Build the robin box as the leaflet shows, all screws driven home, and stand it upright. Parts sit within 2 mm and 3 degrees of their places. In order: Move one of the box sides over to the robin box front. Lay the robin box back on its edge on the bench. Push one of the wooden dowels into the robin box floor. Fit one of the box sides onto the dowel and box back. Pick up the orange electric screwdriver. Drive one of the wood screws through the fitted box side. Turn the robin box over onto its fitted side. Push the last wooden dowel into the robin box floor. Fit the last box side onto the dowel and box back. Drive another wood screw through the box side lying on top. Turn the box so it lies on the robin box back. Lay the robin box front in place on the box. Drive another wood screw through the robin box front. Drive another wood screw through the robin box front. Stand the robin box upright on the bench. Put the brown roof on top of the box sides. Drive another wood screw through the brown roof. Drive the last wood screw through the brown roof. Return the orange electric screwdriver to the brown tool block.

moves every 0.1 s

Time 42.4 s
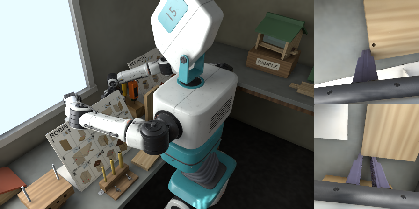C538 R435746539497600505425494566020e510659538 L398746497509599506565490575000e424654430

R503500503499500499500 L496500497
R497500508502500502500 L492500502502500502500
R490499511503500504500 L489500508504500504500
R487498512504500504500 L487499511504500505500
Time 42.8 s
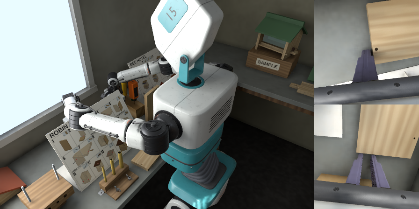C538 R433746543494600507425490566020e510659539 L394746499505599509566489575000e424654430

R486499511504500505500 L487500512504500505500
R486499511504500505500 L486500512504500505500
R487499510504500504500 L488500511504500505500
R490500503 L495500510503500503500
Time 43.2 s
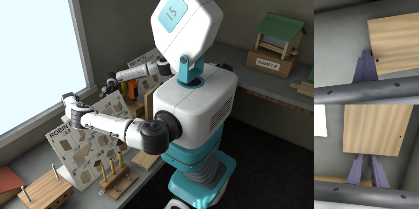C538 R427745547488598513426482565020e508659536 L389746504498599515567490574000e425655431

R493500496501500501500 L502500507
R494500493 L505500507
R493500492 L507500508
R494500491 L508500508501500500500
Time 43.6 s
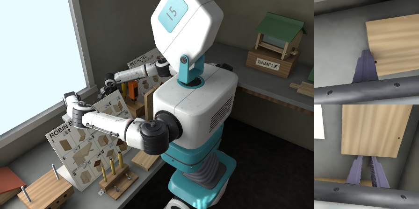C538 R426745547488598515426481565020e506660534 L389746505497599514566492575000e426655433

hold
hold
hold
R494492489 L510493508
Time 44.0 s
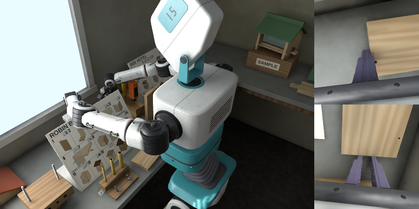C538 R426745547489598516426481565020e506660533 L389745505496599514566493575000e426654433

R495485488 L511485507
R496480487 L512479507
R496480487 L513479507e496484496
R496481488 L512481508
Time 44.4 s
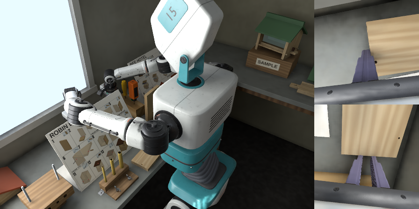C538 R427738546489598516426481565020e507655536 L390738504495599513566493575000e424649430

R496483488 L513483509
R495489488497499502500 L512489508
hold
hold
hold
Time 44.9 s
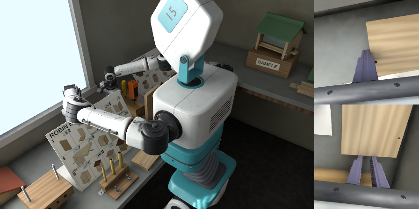C538 R427734546489598516426481565020e508653538 L391735504495599513566493575000e423646429

R495492488 L511491508
R497481487 L513481507
R498471486 L514471506
R499466485 L515465505
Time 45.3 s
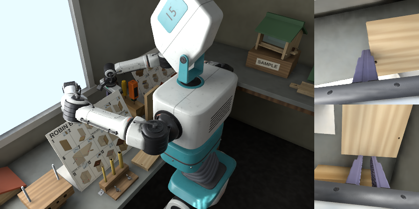C538 R428728545489598516426481565020e510649540 L392728503495599513566493575000e422641427

R499464485 L515463505
R499464486 L515463505
R499463486 L514462506
R498462487 L513461506
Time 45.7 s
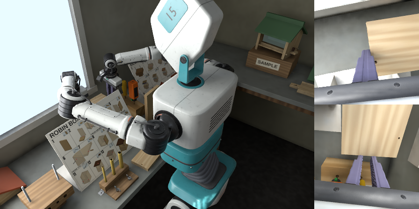C538 R430713543489598516426481565020e512641542 L394713501495599513566493575000e421632422

R497462488 L512461507
R496462489 L510460507
R495461490 L510460508
R495460490 L510460507
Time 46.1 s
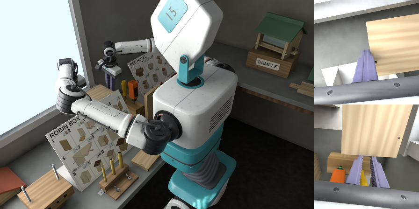C538 R431696543489598515426481565020e513633542 L395697501495599513566493575000e423625421

R496461490 L510460507
R496461490 L509460507
R497462489 L510460507
R499462489 L512461505
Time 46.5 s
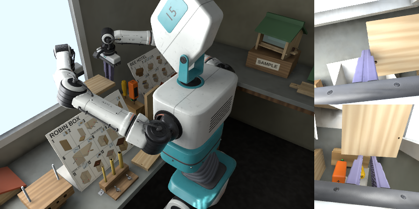C538 R432680542489598515426481565020e513625539 L395680500495599513566493575000e425619421

R505469484 L519468500
R514481476 L528480493
R520491471 L534489488
R523496470 L536494486
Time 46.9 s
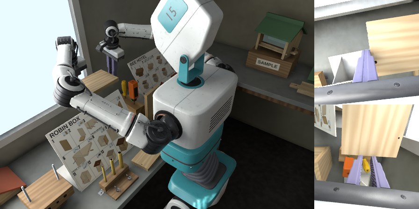C538 R439671537489598516426481565020e518620542 L402672494495599513566493575000e425613413

R522498471 L534497487
R518499474 L531498490
R511499480 L524497495
R502499486 L515497502
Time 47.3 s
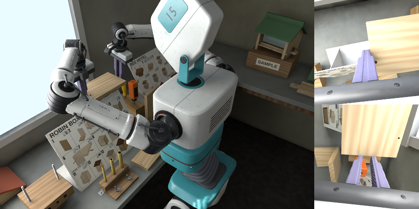C538 R448671529488598516426481565020e524619547 L412672487495599514566493575000e424611403

hold
L508498507
hold
R496498491
